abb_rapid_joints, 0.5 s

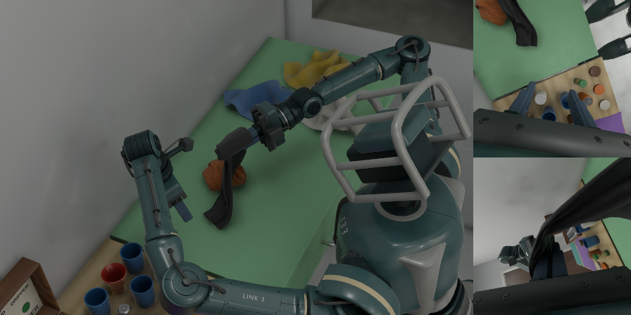R joints 124 67 -117 128 111 -5 85, 455 -92 1010, 52 84 -16, -14 -10 -98, 4. L joints 108 27 -80 74 116 -108 -70, 482 113 998, -15 -21 -97, -82 58 1, 56. Torso joints 219. Base. Camera -222 990 2174, 39 -62 -68, -88 -46 -8
T_ROB_R: MoveAbsJ [123.7,67.3,-117.4,128.2,110.9,-5.0,84.9], vmax, fine, tool0;
T_ROB_R: g_MoveTo 4.1;
T_ROB_L: MoveAbsJ [107.7,27.5,-79.7,73.6,115.9,-107.9,-70.4], vmax, fine, tool0;
T_ROB_L: g_MoveTo 56.2;
Set_torso [219.4];
Set_base [0.0,0.0,0.0];

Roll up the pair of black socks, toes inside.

T_ROB_R: MoveAbsJ [114.4,68.8,-106.9,128.3,101.1,-8.5,51.7], vmax, fine, tool0;
T_ROB_R: g_MoveTo 0.0;
Set_base [0.0,-0.1,0.0];
